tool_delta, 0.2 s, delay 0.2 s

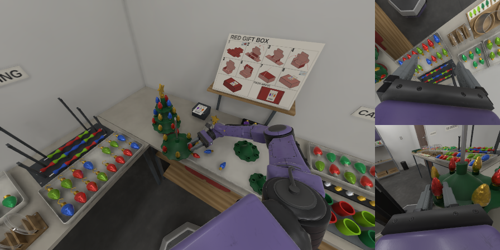R 21 612 416, -86 15 -49, -49 -1 87, 28. L -553 285 107, 1 100 0, -96 0 -27, 94. Base. Head -28 46. Camera 709, 0 72 69, 100 0 0

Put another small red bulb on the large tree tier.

R492500501500500500495 L500500500 E500499
